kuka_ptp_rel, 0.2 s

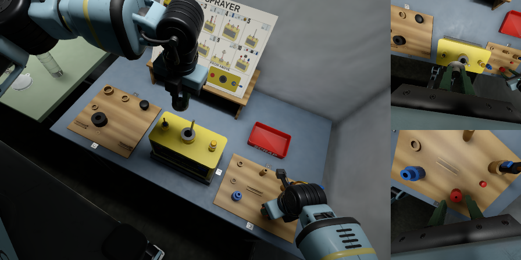R joints 113 71 -110 105 82 -67 -14, 441 -419 63, 0 0 -100, 76 -66 0, 45. L joints 133 5 -89 78 -73 96 -101, 490 -34 338, -1 0 -100, 8 -100 0, 19. Torso joints 410. Base. Camera 222 -203 769, 43 19 -88, 49 -87 6

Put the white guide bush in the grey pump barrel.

L: PTP_REL {A1 1.05, A2 -5.51, A3 0.78, A4 -8.64, A5 0.33, A6 1.88, A7 -2.69}
L: GRIP(14.1)
